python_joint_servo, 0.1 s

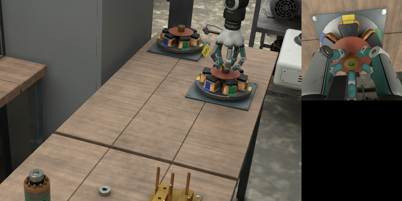R joints 25 19 141 0 19 125, 356 -137 973, 0 0 -100, -86 -51 0, 47, tips 0 -31 147, 29 -9 146, 19 26 147, -19 26 146, -30 -10 146. Torso joints 804. Base. Camera 129 1565 1707, 26 -84 -47, -94 -32 6
arm.servo_j([0.435, 0.334, 2.464, -0.003, 0.339, 2.177])
arm.gripper.move(0.047)
arm.move_thumb(0.000, -0.031, 0.147)
arm.move_index(0.029, -0.009, 0.146)
arm.move_middle(0.019, 0.026, 0.147)
arm.move_ring(-0.019, 0.026, 0.146)
arm.move_little(-0.030, -0.010, 0.146)
torso.move(0.804)
base.move(0.000, 0.000, 0.000)

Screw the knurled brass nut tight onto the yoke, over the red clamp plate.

arm.servo_j([0.437, 0.336, 2.463, -0.001, 0.338, 1.720])
arm.move_index(0.030, -0.009, 0.146)
arm.move_ring(-0.018, 0.026, 0.146)
